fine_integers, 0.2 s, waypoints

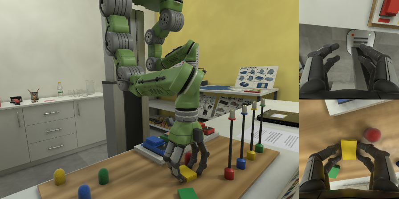R 486 -287 777, 0 1 -100, 30 95 1, 43, tips 18 -29 147, 18 30 147, -18 30 146, -18 -30 146. L 222 179 916, 0 0 -100, -4 -100 0, 49, tips 18 33 147, 18 -32 147, -18 -32 147, -18 32 147. Base. Camera 727 -676 1057, -68 71 -17, 72 69 -3
48619,-28748,77675,-4731,-31049,-92,4298,1814,-2895,14655,1843,3003,14655,-1842,3047,14625,-1842,-3037,14629,22152,17948,91629,-31377,581,-25,4930,1843,3282,14655,1842,-3248,14658,-1842,-3248,14658,-1842,3248,14660,0,0,0

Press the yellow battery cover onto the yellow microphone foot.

48591,-28746,77680,-4716,-31116,-5,3459,1814,-2395,14655,1842,2503,14655,-1842,2647,14625,-1842,-2695,14627,22122,17957,91630,-31384,582,-18,4959,1843,3323,14705,1842,-3239,14691,-1842,-3239,14692,-1842,3241,14694,12,8,0
